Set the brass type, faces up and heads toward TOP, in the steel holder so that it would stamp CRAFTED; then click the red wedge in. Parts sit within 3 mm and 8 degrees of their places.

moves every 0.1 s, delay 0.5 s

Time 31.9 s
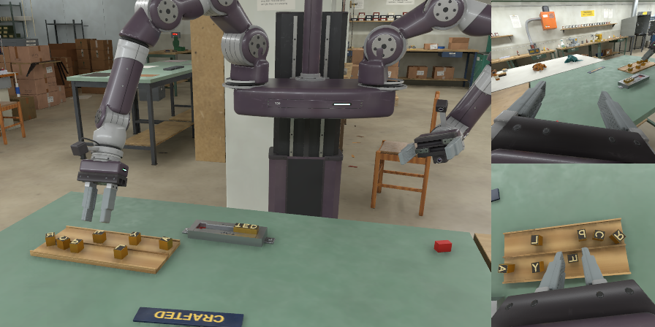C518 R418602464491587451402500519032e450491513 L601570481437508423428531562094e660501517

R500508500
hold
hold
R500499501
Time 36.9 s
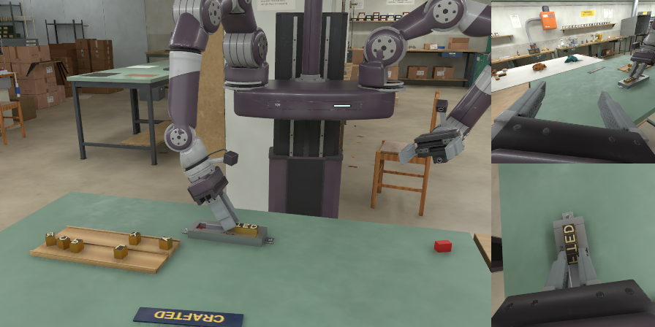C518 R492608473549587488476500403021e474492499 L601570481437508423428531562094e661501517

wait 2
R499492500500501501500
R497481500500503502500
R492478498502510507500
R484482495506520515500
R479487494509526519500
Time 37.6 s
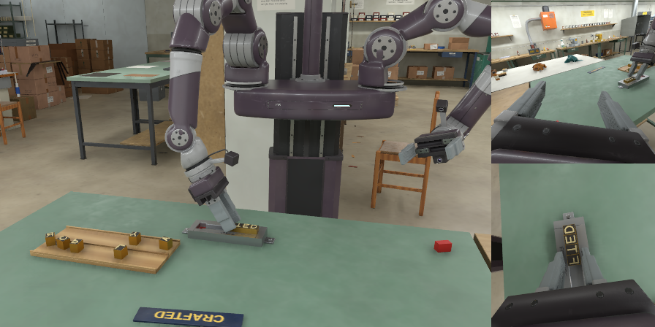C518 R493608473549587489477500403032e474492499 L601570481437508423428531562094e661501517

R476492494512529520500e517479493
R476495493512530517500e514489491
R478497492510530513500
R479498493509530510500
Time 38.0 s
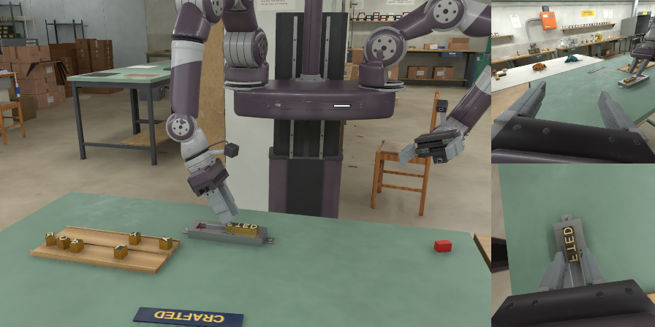C518 R491602472543589486470500405032e475485501 L601570481437508423428531562094e661501517

R478500493507533505500
R477500492502536502500
R476501491496536500500
R478501490491534498500
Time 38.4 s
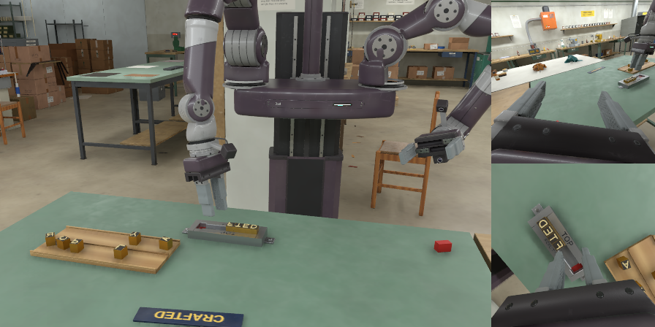C518 R482598470513599490435501424032e482477499 L601570481437507423428531562094e661501517

R481501489487530499500
R482501489484527500500
R483502490483524502500
R483502491482523504500
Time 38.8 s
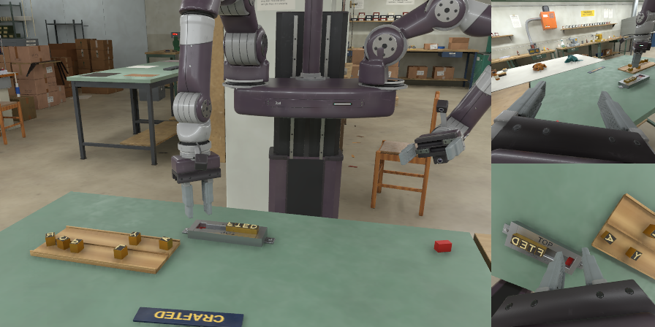C518 R472598466502600497407501464032e479475491 L601570481437508423428530562094e661501517

R485503493484521504500
R489503496489515504500
R490504499493510504500
R493505498494507503500e502507501
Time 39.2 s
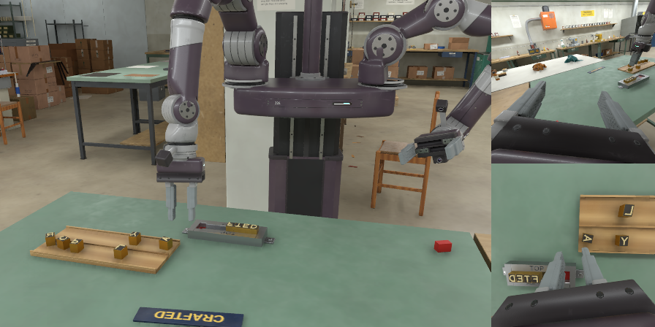C518 R463599461497597477401500514032e477481502 L601570481437508423428531562094e661501517

Re500503498
R502501497496501500500e500500497
Re500500499
R500499501
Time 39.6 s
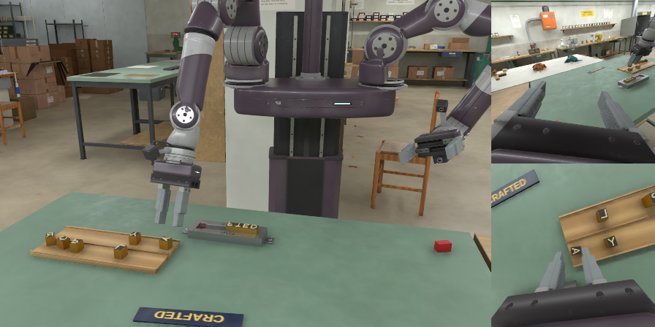C518 R457601458483591462408499540032e483490514 L601570481437508423428531562094e661501517

hold
R499501501
R499507499500498500500
R499512498500497501500
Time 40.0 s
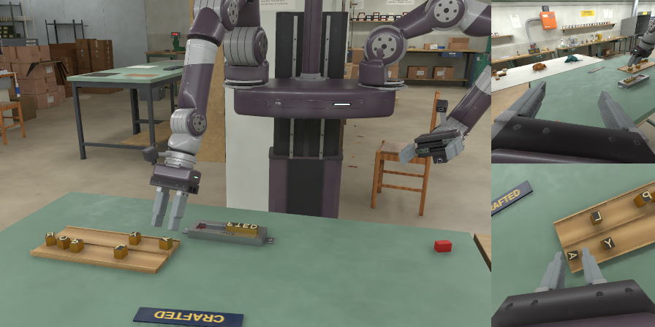C518 R456602457479588458410500544032e483491513 L601570481437508423428531562094e661501517

R499515499
R500514500500499500500
hold
hold
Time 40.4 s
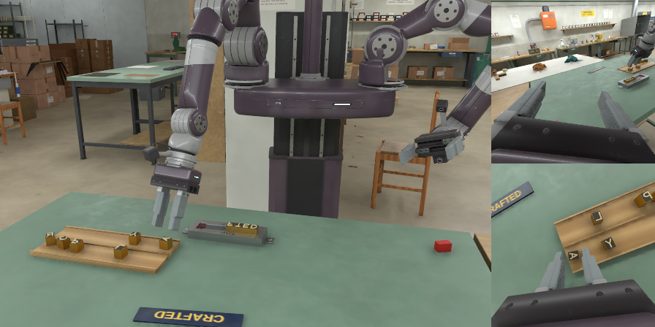C518 R456602457479588458410500544032e483491513 L601570481437508423428531562094e661501517

R500499501
hold
R499500501500500500468
hold
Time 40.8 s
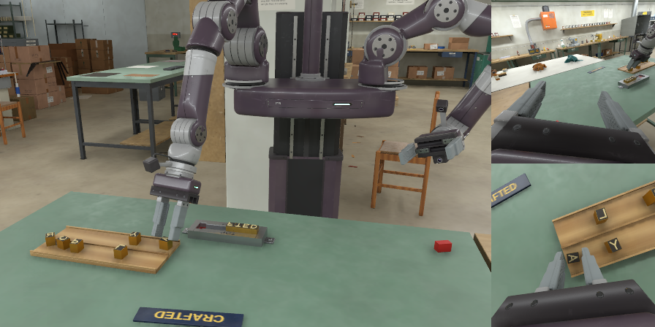C518 R456608456480588458409499541032e482497512 L601570481437508423428531562094e661501517

hold
R500499501
R500497501
R500487501
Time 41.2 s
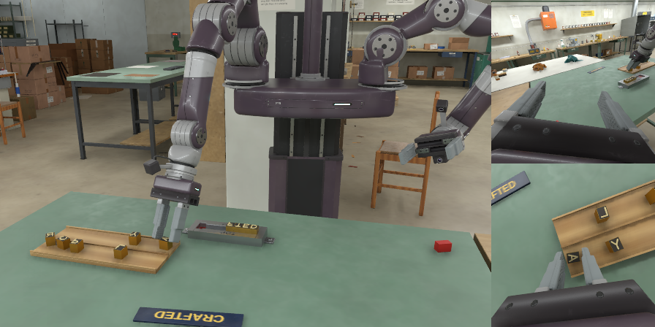C518 R456609456480588458409499541032e482497512 L601570481437508423428531562094e661501517

R502478503502499499500
R511474510510493496500
R521476517517486493500
R526484519519478494500
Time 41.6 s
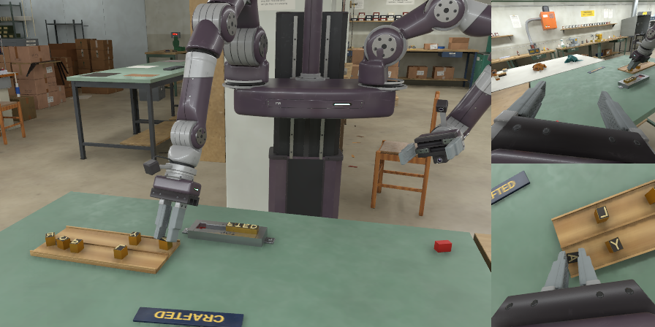C518 R456609456480588458409499541021e482497512 L601570481437508423428531562094e661501517

R526493518516470496500
R523498515511466498500
R521499513505464499500
R520500512499463499500
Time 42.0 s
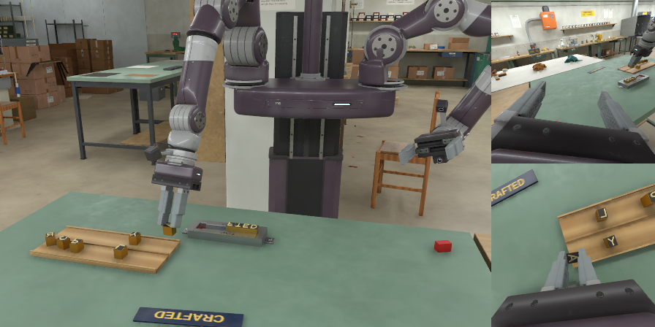C518 R461599460488594468405499532021e483487515 L601570481437508423428531562094e661501517

R518500511496463498500
R517501510493463497500
R516502509492464495500
R515502508492465493500
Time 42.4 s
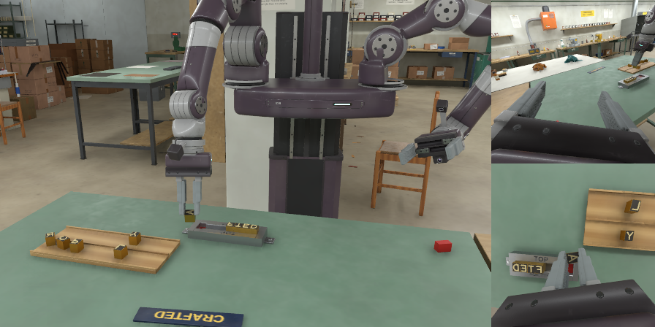C518 R471597466502598482401500486021e485485516 L601570481437508423428531562094e661501517

R515502508493465491500
R514504509494466491500
R512505509495469491500
R509506507496476492500
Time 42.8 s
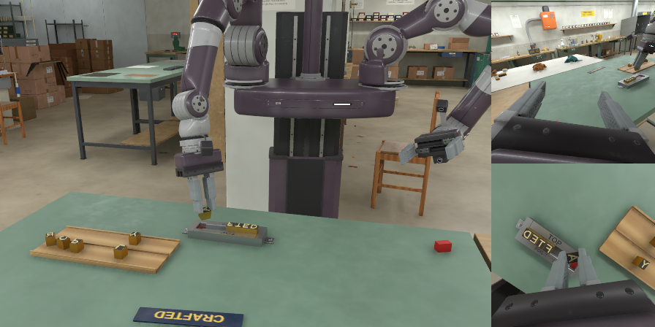C518 R479598470517596479422500437021e484485518 L601570481437508423428531562094e661501517

R506505505498484494500
R503503503499492497500
hold
hold
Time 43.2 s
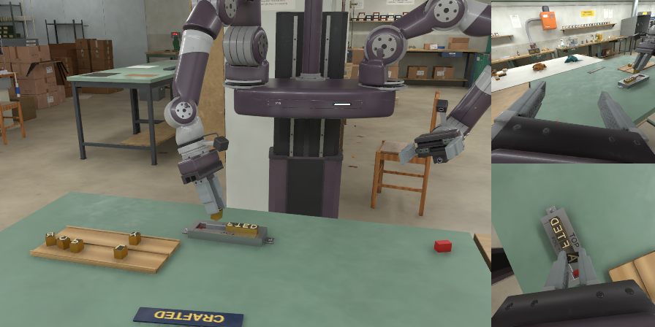C518 R485600474539591484461500408021e480489516 L601570481437508423428531562094e661501517

hold
hold
R499503500
R499507499
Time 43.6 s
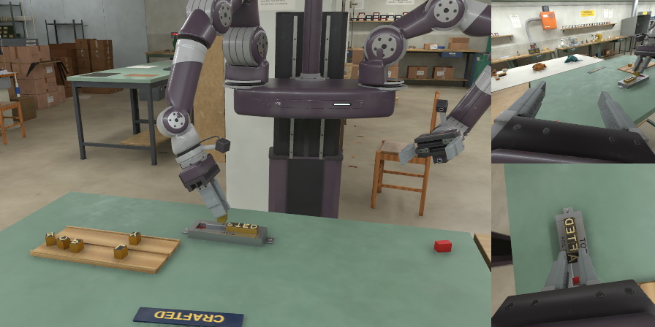C518 R487601475546588489475500403021e479493515 L601570481437508423428531562094e661501517

R499508499e497505494
R499507500e497503494
R499506501e497502495
R500505501e497501495
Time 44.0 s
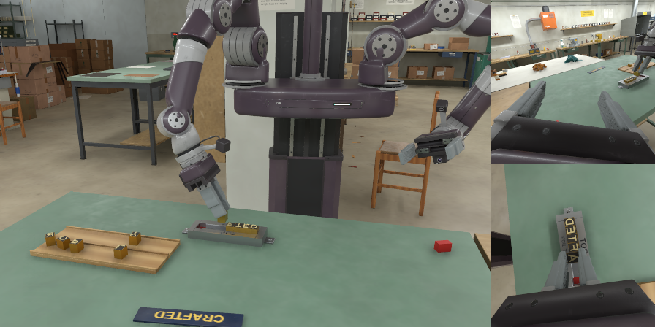C518 R487602475546588489475500403021e479493515 L601570481437508423428531562094e661501517

R500504501e498500495 Le499500500
R500505501e499502496
R500504500e499501496 Le498500500
R501502500
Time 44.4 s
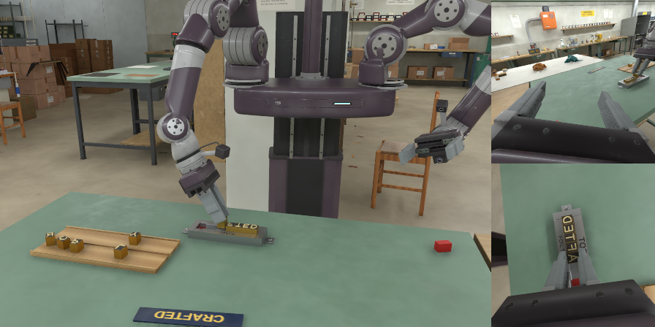C518 R487605474546588489475500403021e477495512 L601570481437508423428531562094e661501517

R501501500
R501500500
hold
hold
